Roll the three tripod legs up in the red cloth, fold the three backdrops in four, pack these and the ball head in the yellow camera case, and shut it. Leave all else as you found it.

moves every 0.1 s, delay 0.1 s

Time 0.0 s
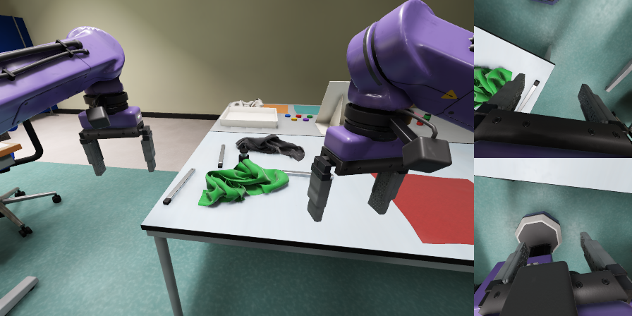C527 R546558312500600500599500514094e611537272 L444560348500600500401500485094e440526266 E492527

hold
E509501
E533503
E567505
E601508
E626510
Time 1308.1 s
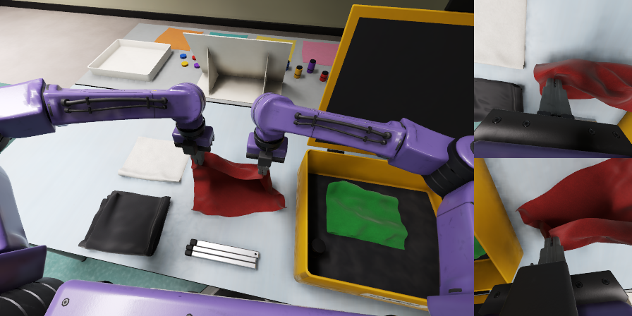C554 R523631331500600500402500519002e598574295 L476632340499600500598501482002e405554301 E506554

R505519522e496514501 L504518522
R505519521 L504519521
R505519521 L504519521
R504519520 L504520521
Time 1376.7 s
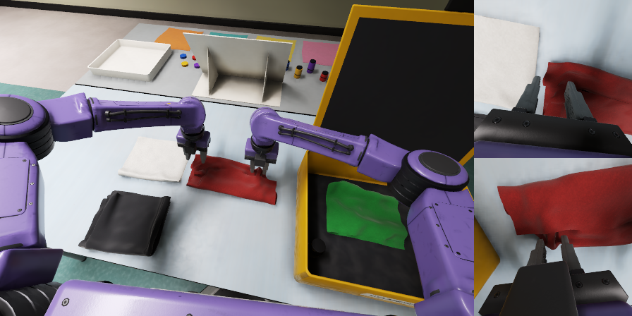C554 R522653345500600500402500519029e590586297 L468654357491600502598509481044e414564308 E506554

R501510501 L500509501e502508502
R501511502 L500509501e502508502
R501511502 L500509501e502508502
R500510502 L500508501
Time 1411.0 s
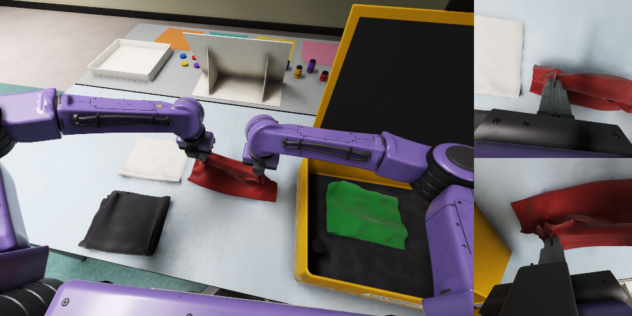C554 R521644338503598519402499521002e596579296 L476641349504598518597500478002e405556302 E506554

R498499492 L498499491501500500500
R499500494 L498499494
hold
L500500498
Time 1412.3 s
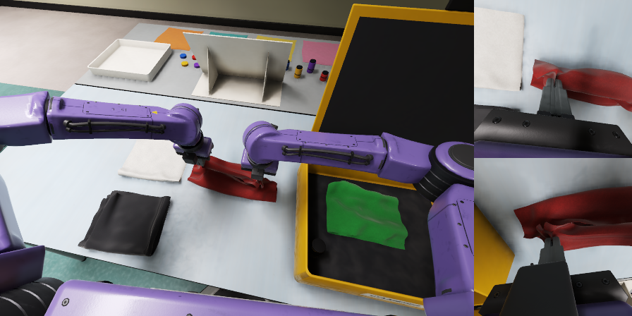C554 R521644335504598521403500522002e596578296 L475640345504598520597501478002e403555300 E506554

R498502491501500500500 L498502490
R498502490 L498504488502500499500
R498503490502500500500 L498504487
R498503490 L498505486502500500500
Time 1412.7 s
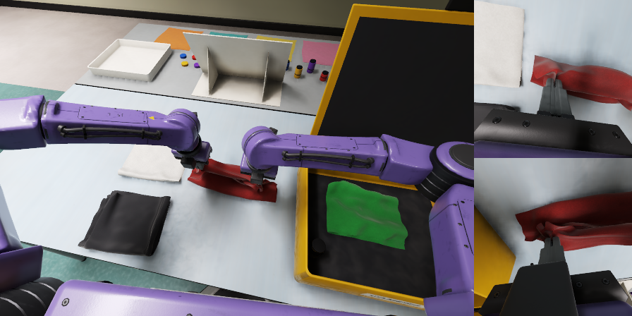C554 R520644332504598522403499522002e597578295 L475641342505598522597500478002e402555299 E506554

R498504490502500500500 L498505487502500500500e493504496
R498505489 L498506487
R498505489501500500500 L498507487501500500500
R498505490501500500500 L497507488501500500500
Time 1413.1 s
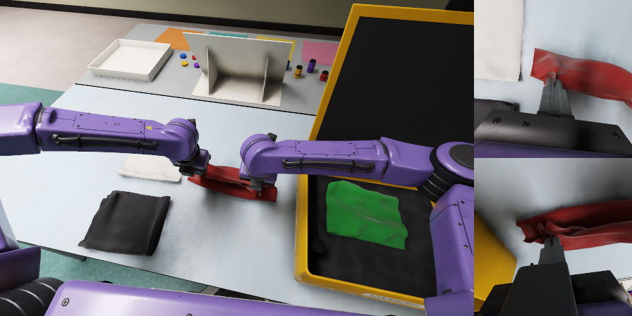C554 R519646329504597524403499522002e597578295 L474643337505597524598500478002e400556298 E506554

R498506490e501506499 L497508488501500500500
R498506490501500500500 L497508488
R498507490 L498509488501500500500
R498507490 L498510488
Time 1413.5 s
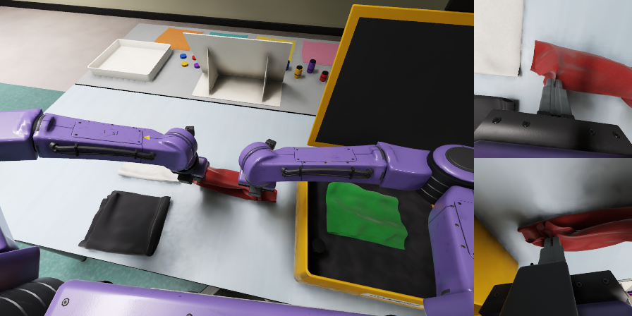C554 R519648325504597525402499522002e597580295 L473646333505597525598501478002e398557297 E506554

R499508491 L499510489
R499508491 L498511490
R499509491 L498511491
R498509492 L498512492
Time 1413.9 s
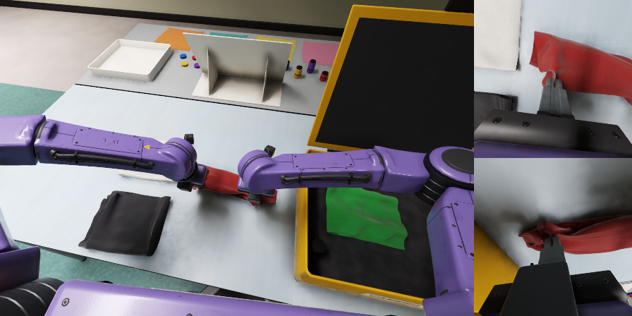C554 R518651322504597525402499522002e597581295 L473649330505597525598501478002e398558297 E506554

R498508493499500500500 L499511493499500500500e499508501
R498507494 L499511494
R499506496 L499508495
R500504497 L500506497
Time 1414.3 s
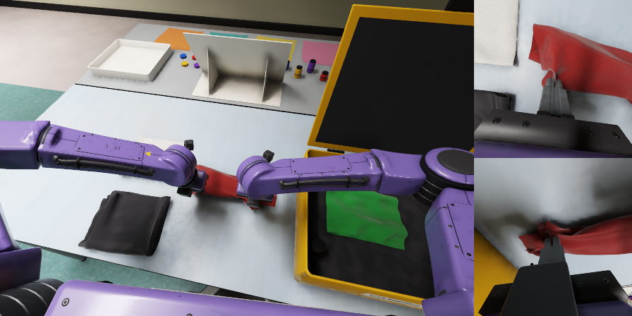C554 R518653320504597524402499522002e596582295 L472653328505597524598501478002e397560297 E506554

L500503498
R500501499
hold
hold
hold
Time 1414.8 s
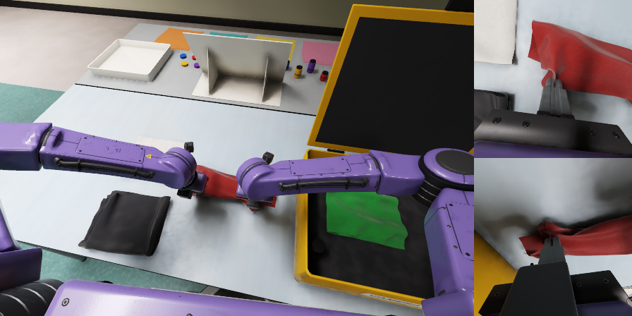C554 R518654320504597524402499522002e596582295 L472654327505597524598501478002e397561297 E506554

hold
R501500500500500500507 L500500500500500500510
R502500500 L499500500500500500506
R503500499500500500509 L498501500
R505500499 L496501501500500500503
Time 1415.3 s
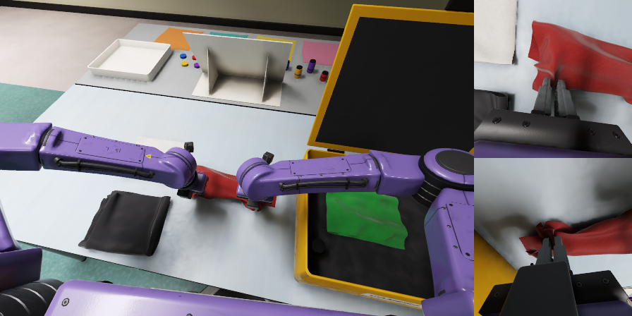C554 R518654320504597524402499522008e596582295 L472654327505597524598501478010e397561297 E506554

R506501498500500500509 L495501501500500500514
R507501499 L495501501
R507501499500500500509 L495501501500500500508
R507500499 L495501501
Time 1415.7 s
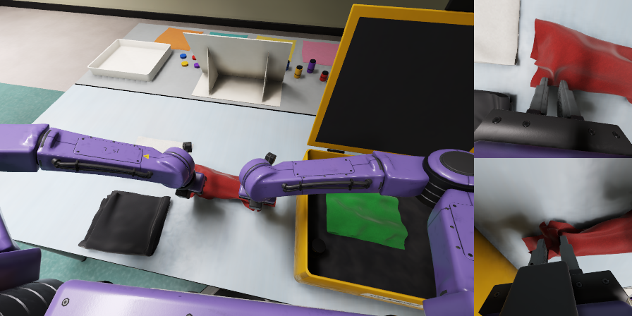C554 R519654319504597524402499522026e598582295 L471654327505597524598501478020e396561296 E506554

R506500499500500500510e507504496 L495501501500500500507
R506501498e507504496 L495502501
R506501498500500500507 L495502501500500500505
R506501499 L496501501
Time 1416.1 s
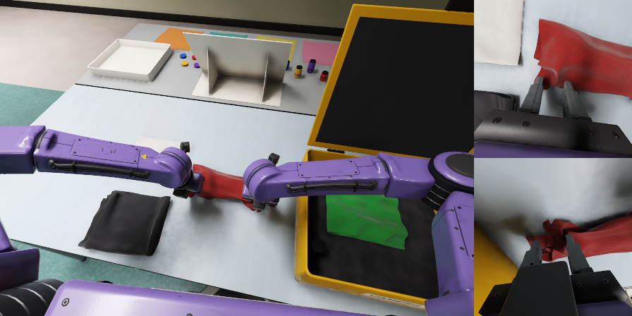C554 R521654319504597524402499522045e600583293 L469655328505597524598500478035e395561295 E506554

R506501499 L496501501
hold
hold
hold
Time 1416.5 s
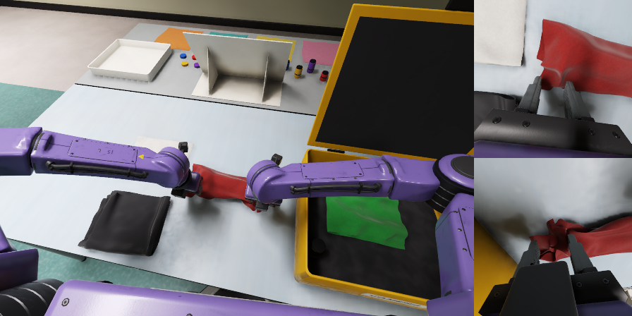C554 R523654318504597524402499522052e602583292 L468655328505597524598500478040e394562295 E506554

hold
hold
hold
hold
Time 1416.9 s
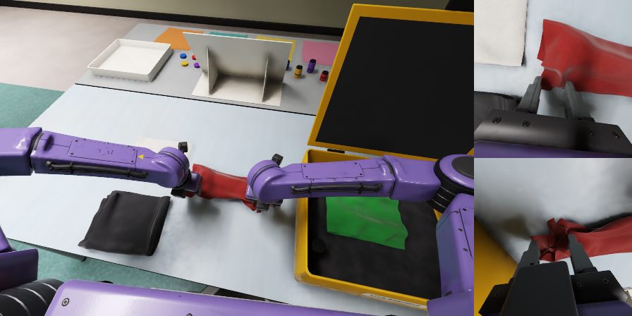C554 R524654318504597524402499522052e602583292 L468655328505597524598500478040e394562295 E506554

R500497499 L500497499499499500500
R500493499499501500500 L500493498499498500503
R500485498498502501500 L499485497498497500500
R500479497496503501500 L499478496497496500500
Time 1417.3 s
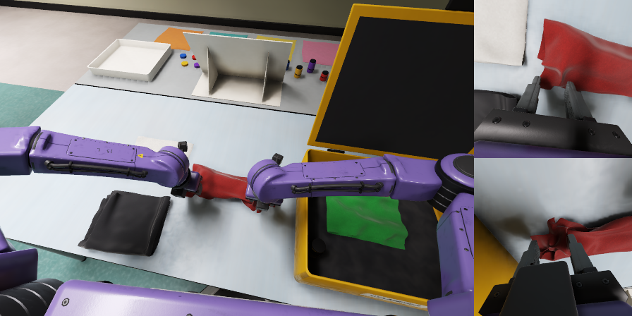C554 R524653318504597524403499523052e602582292 L468654328505597524598500479043e394561294 E506554

R500474496495504502500e504486499 L499473496495494500500
R500473496495506502504e501485500 L499472497494492500504
R500476497495510502500e502486500 L499475498494488500500
R502479498495514501500e499484502 L499479500494484499500
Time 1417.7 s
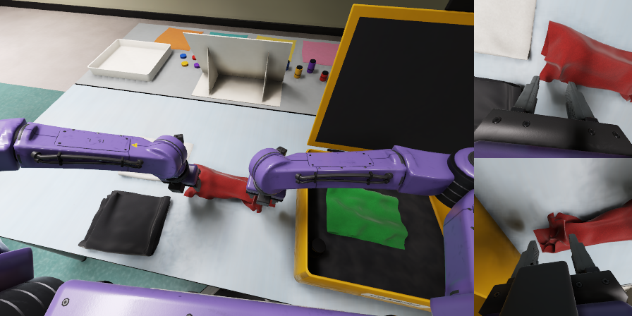C554 R524645317503598519404498528056e603578292 L467646327503598519599499486047e393557292 E506554

R502482499495519501500e498485502 L499483502494481499500e501492499
R503483501496521501503 L500485505494478499506
R504485502496523501500 L500487507494477499500
R505486502496523501500 L501487509495477499500
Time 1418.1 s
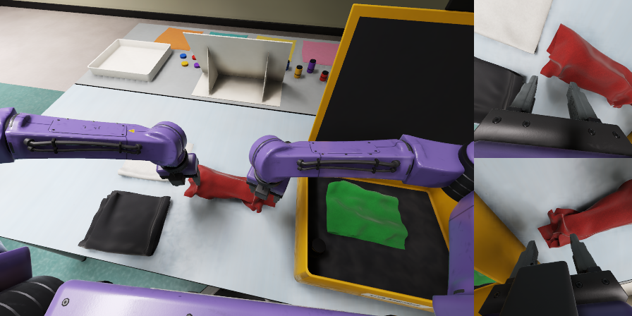C554 R524639317505599513412499547059e603573293 L467640327501599513600498508053e394554292 E506554

R506488502496524501500 L501489510495477499500
R506489503496524500504e501487499 L501490511495477499505
R506490503496524500500e501491499 L500491512495476499500
R506492503496523500500 L500492513495476499503
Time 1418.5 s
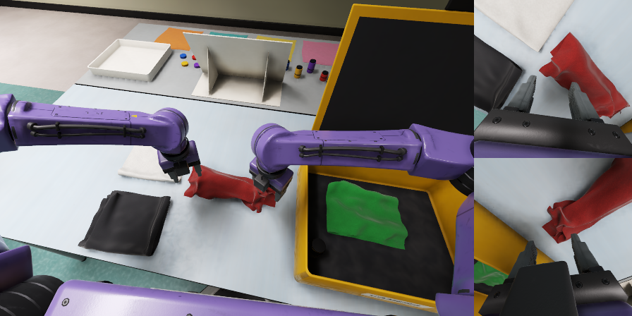C554 R526636318507599508425500566063e602568292 L467637330500600508595498530058e396551293 E506554

R506494504496523501500 L501494512495477499500
R506496503496523501504 L501496511495477499503
R506497503497523500500 L501498510496479500500
R506498503499524498503 L500499510497480500503e506498504
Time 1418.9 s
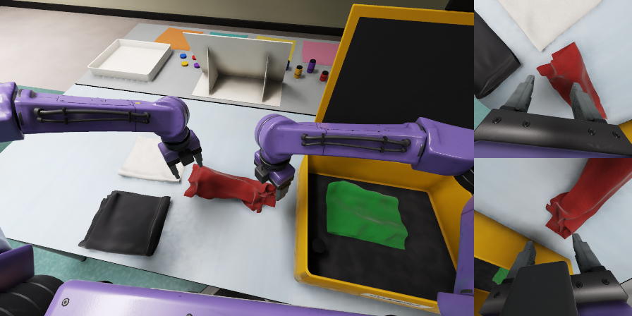C554 R528633319507600501448503585067e602565292 L467635334500600502582499557064e400548295 E506554

R505499503500524497500 L500499509499481500500
R505499503501524496500e493491502 L500500509500482500503
R505500504502523495500e494492502 L500500508500483500500
R506500503502523495504 L501500509500483500503
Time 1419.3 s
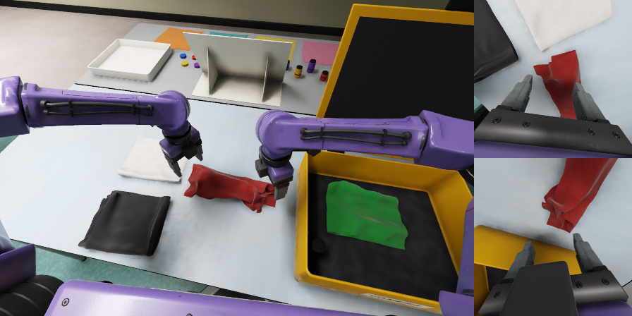C554 R530633320509600498469505595070e601561292 L467634337500600500570500572070e402547296 E506554

R506501503502523495500 L501500509500483500500
R505501503502523495500 L501501509500483500500
R505501503502523495500 L500501508500483500500
R505501503502523495503 L500502508500483500505
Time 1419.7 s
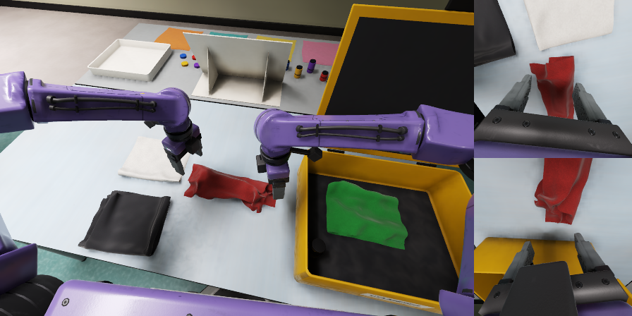C554 R532633321515599497499503600074e599558293 L468635340500600499553501585073e404546297 E506554

R505501503502521496500e494493501 L500502507500484500500
R505502503502519496500e495495501 L500502507501486500500
R503502501501514497500e496497501 L500502505501489500500
R502501501500510498500 L500501503500493500500
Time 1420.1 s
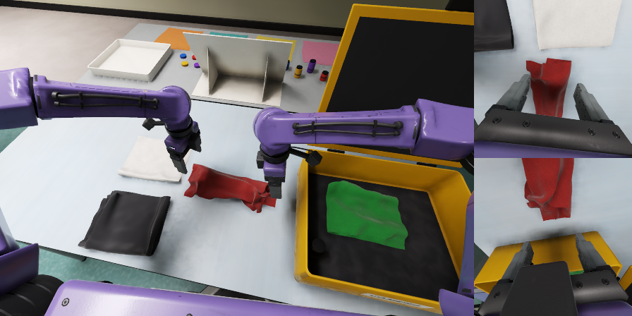C554 R533634322519598495522501597077e597555293 L468635343500600500537500593078e406545298 E506554

R501500500500506499500 L500501502500496500500
hold
R500500500
hold
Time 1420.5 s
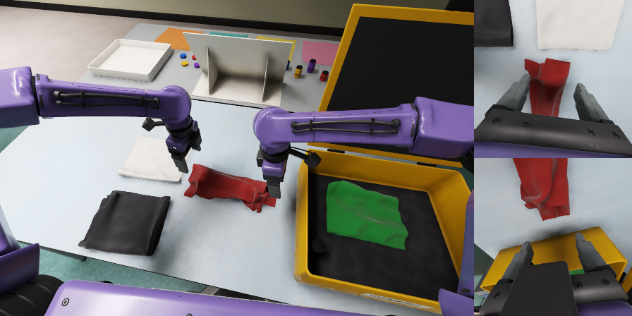C554 R533634322520598494529500596077e596554293 L468636344500600500532500595078e407544298 E506554

hold
hold
R500501500500499500503 L500501500
R500504501 L500503500
R499506501 L500505500500500500503
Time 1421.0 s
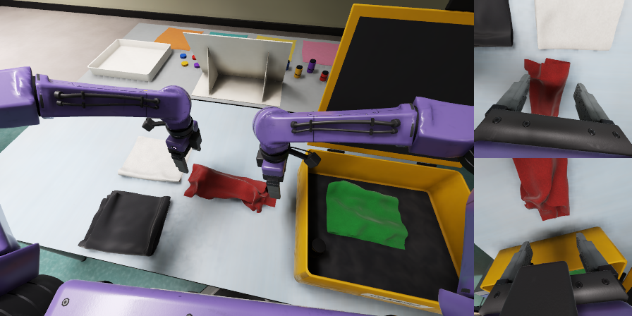C554 R533634322520598494529500596080e596554293 L468636344500600500532500595078e407545298 E506554

R499507501 L500506501
R499507501501500501500 L500506501
R499507502 L500506501
R499508502 L500506501
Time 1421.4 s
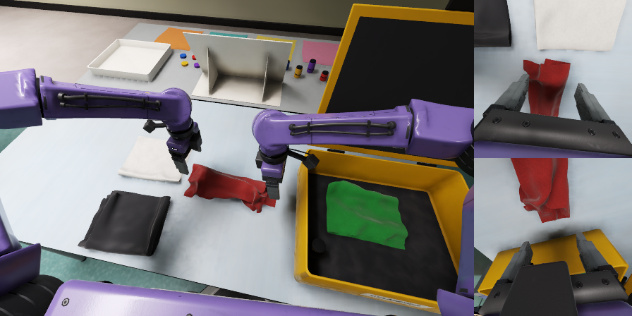C554 R533636323519598494528500596080e595555294 L468638344500600500532500595081e408545299 E506554

R499508502500499501500 L500507501
R499508502 L500507501500499500500
R499507502500499501500 L500507501
R499507501500499501505 L500507501500499500503e499506502
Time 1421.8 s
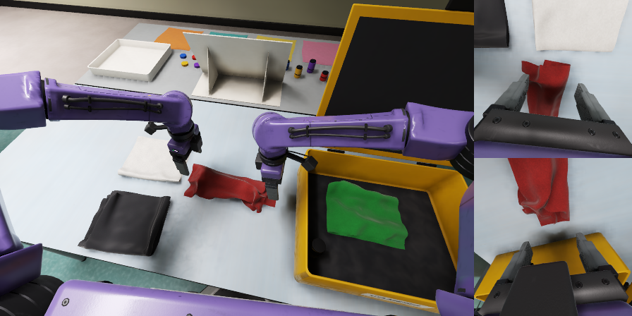C554 R533639323519598494528500596080e595557294 L468640344500600500532500595081e408546300 E506554

R500507501 L500507501
R500507501501499501500 L500507501
R500507502 L500507501
R499507501e502508501 L500507500
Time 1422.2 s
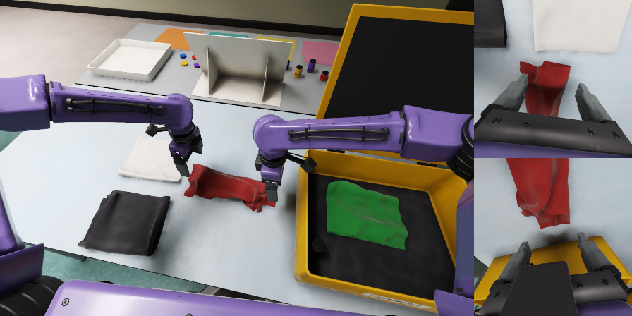C554 R533641324518598495527500596085e595558295 L468642345500600500531500595084e408548300 E506554

R499508501 L500506500
R499508501500499501500 L500506501
R499508502 L500507501
R499507501 L500507501
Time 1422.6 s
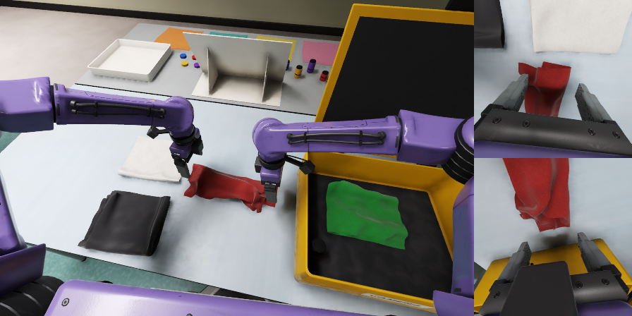C554 R532644324517598495526500597085e595561295 L468644345500600500531500595084e409549301 E506554

R499507501501499501500 L501507500
R500507501 L500507500500499499500
R500508501 L500507500
R500508501500500501500 L500507500
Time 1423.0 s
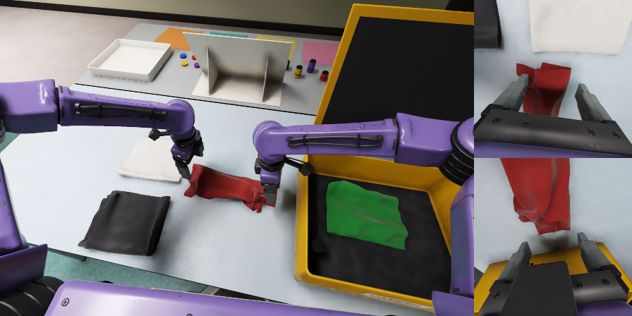C554 R532646325516599496525500597085e595563295 L468647345500600500531500595084e409550302 E506554

R500508500 L500507501
R500507500 L500508501
R500507500 L500508500
R500507500 L500507500
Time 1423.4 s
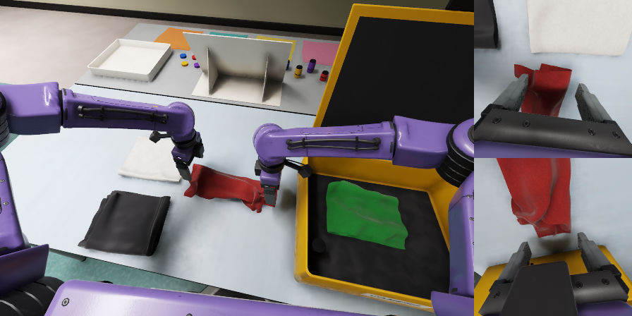C554 R532649325515599496525500597085e595564296 L468649345500600500530500595084e409551303 E506554

R500508500 L500507500
R500508501 L500507500
R500508501 L500508500
R500507500 L500508500
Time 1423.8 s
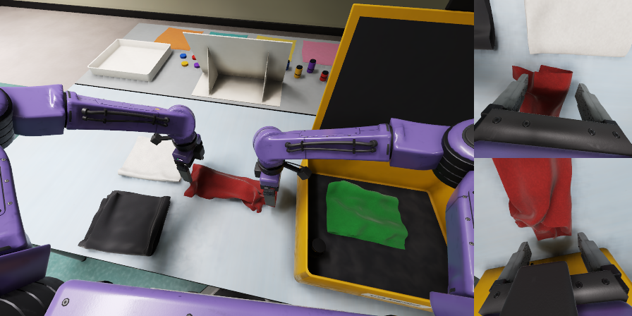C554 R532651325515599496525500597085e595565296 L468652345500600500530500595084e410552303 E506554

R500507500 L500508500
R500507500e502508500 L500507500
R500508500e502508500 L500507500
R500508500 L500507500
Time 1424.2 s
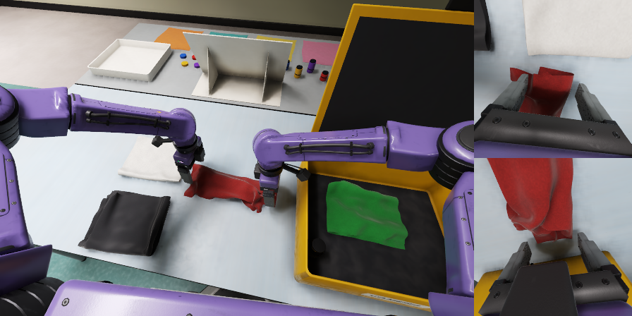C554 R532654325515599496525500597085e595567296 L468654345500600500530500595084e411553304 E506554

R500508500 L501508500
R500507500 L500508500
R500507500 L500508500
R500507500 L500507500e500506502
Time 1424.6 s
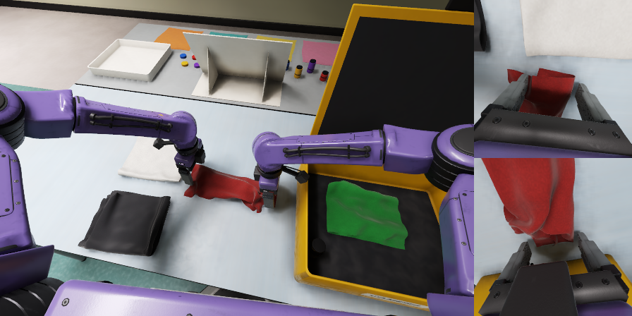C554 R532656325515599496525500597085e594569297 L468657345500600500530500595084e411554305 E506554

R500508500 L500507500e500506502
R500507500 L500506500e500507502
R500505500 L500505500
R500503500 L500503500
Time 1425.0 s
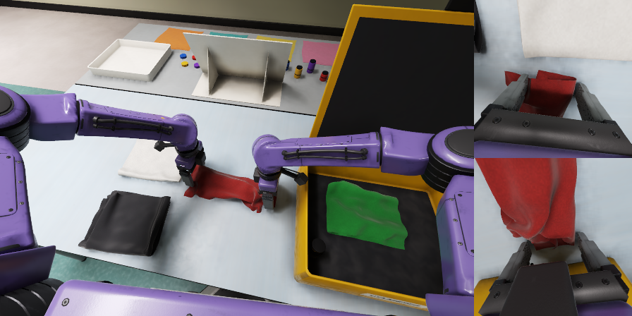C554 R532659325515599496525500597085e594570297 L468659345500600500530500595084e411556305 E506554

hold
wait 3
R500501500 L500501500
R501502500 L500502500
R501503499 L500503500
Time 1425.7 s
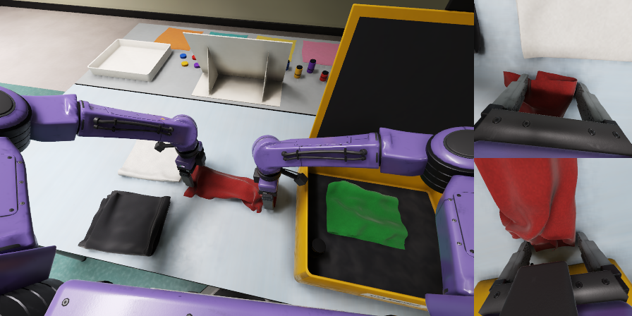C554 R532659325515599496525500597085e594571297 L468660345500600500530500595084e411557305 E506554

R501503499
R500503499 L500502500
R500503500 L500502500
R500503500 L500503500
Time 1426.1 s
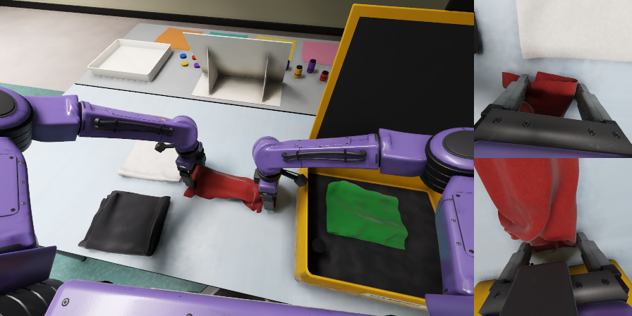C554 R532660325515599496525500597085e594571297 L468661345500600500530500595084e412557306 E506554

R500503500500500500495 L500503500500500500494
R500503500 L500503499
R500503500
L500503500
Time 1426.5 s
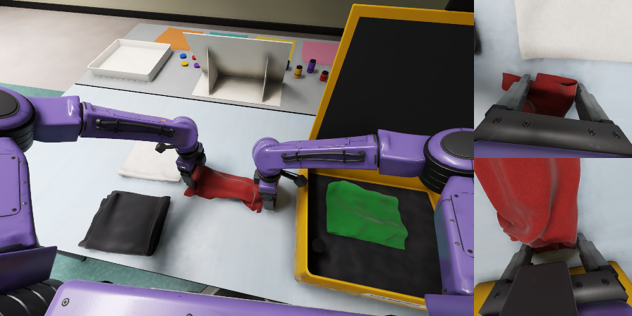C554 R532661325515599496525500597080e594572297 L468661345500600500530500595078e412558306 E506554

R500503500500500500494 L501502500500500500494
hold
hold
R500502500
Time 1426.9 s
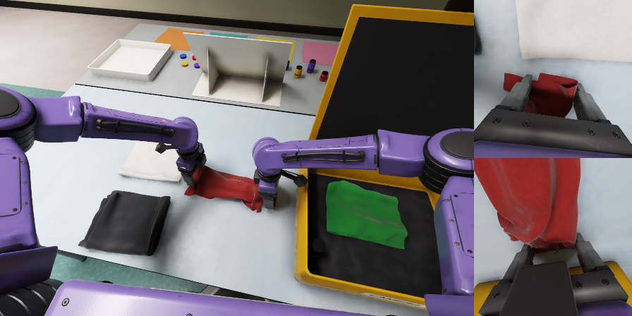C554 R532661325515599496525500597074e594572297 L468662345500600499530500595072e412558306 E506554

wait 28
L500503501
hold
L500502500
hold
hold
hold
hold
hold
hold
hold
hold
hold
hold
hold
R500503500
hold
R500502500
hold
R500502500500500500494 L500502501500500500495
hold
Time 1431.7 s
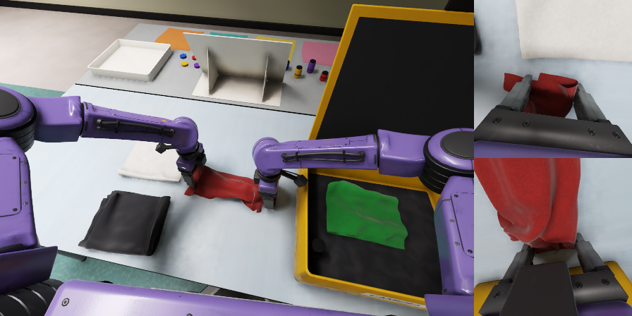C554 R532661325515599496525500597074e594572297 L468662345500600499530501595072e412558306 E506554

L501502500501500500494
hold
hold
L500502501
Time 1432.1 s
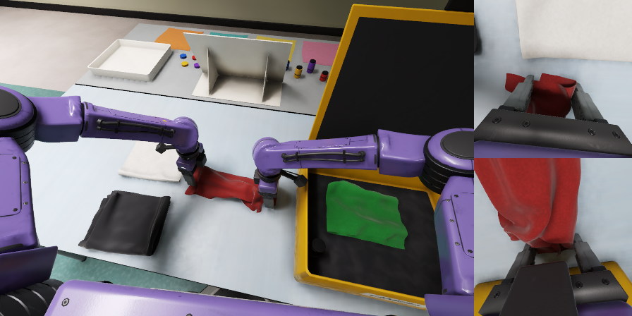C554 R532661325515599496525500597068e594572297 L468662345500600500530500595066e412558306 E506554

hold
hold
hold
hold
R500503500
hold
R500502500
hold
hold
hold
hold
hold
hold
hold
hold
hold
hold
hold
R500503500
hold
R500502500
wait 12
R500503500
hold
R500502500
hold
hold
hold
hold
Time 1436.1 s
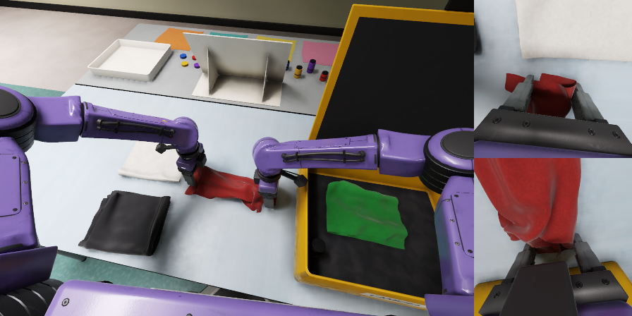C554 R532661325515599496525500597068e594572297 L468662345500600500530500595066e412558306 E506554

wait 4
R500502500500500500494 L500501501500500500494
L501502500
R499503500500500500497
hold
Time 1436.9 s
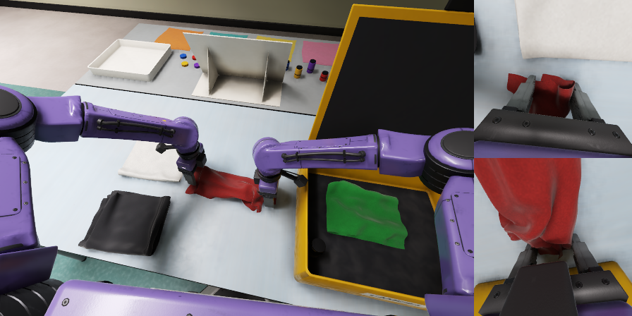C554 R532661325515599496525500597059e594572297 L468662345500600499530501595060e412558306 E506554

R499502501500500500496 L500502500501500500494
hold
L500502501
hold
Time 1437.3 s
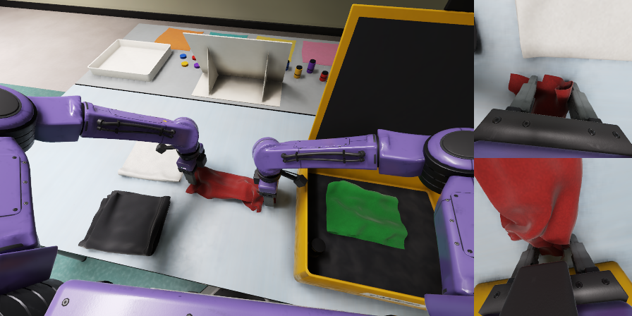C554 R532661325515599496525500597056e593572297 L468662345500600500530500595054e412557307 E506554

R499502501500500500494 L500502501500500500494
hold
R499503501500500500497 L500503500
hold
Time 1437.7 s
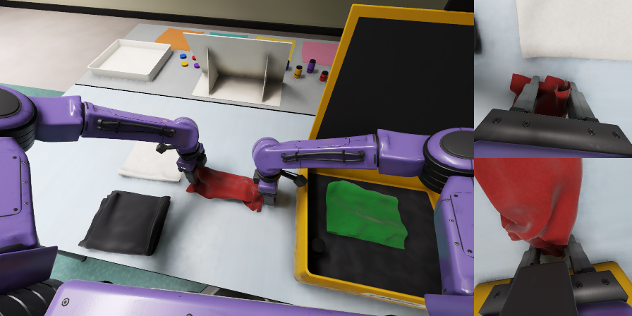C554 R532661325515599496525500597047e593571297 L468662345500600500530500595048e412557307 E506554

L500502500
R499502501
R499502501500500500497 L501502501500500500494
L501503500
R499503501500500500497
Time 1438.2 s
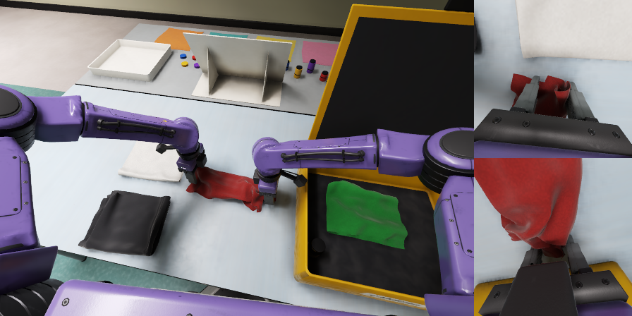C554 R532661325515599496525500597044e593571298 L468662345500600500530500595042e412557307 E506554

L500502500
R499502501
hold
R499502501500500500496 L500502501500500500494
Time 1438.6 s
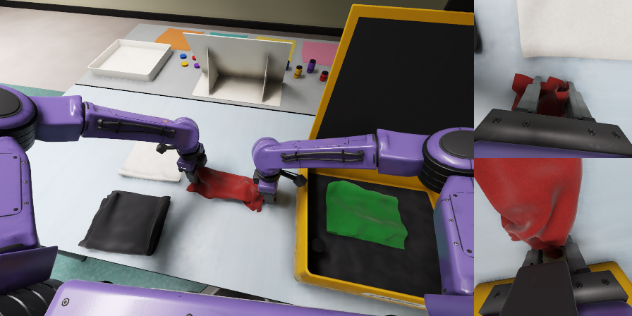C554 R532661325515599496525500597041e593571298 L468662345500600500530500595042e413557307 E506554

R499503501 L501503501
hold
L501502500
R499502501500500500494 L500502500500500499494
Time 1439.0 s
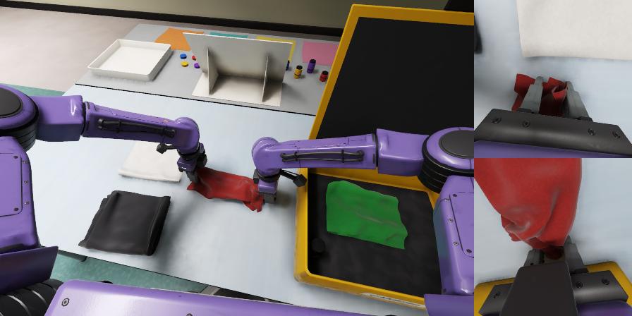C554 R532661326515599496525500597037e593571298 L468662345500600500531500595036e413557307 E506554

hold
R499503501
hold
R499502501500500500494 L500503501500500500494
